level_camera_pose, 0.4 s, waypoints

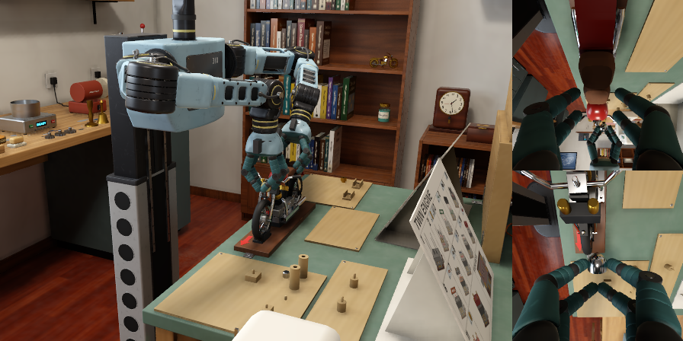R 27 393 1154, 1 100 -1, 92 -1 -40, 23, tips 19 -19 131, 19 20 131, -19 7 127, -19 -7 127. L 96 403 1365, -25 79 -56, 91 0 -41, 46, tips 19 31 131, 19 -31 131, -19 -31 131, -19 31 131. Base. Camera 1370, 1 29 96, 100 -2 0
R507598538501600499592499460023t500500500i500500500m500500500r500500500 L524601591475579444591500459046t500500500i500500500m500500500r500500500 B500500500

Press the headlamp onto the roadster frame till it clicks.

R505598549501600500592500460008t500509497i500486495m500498499r500501499 Lr500501500
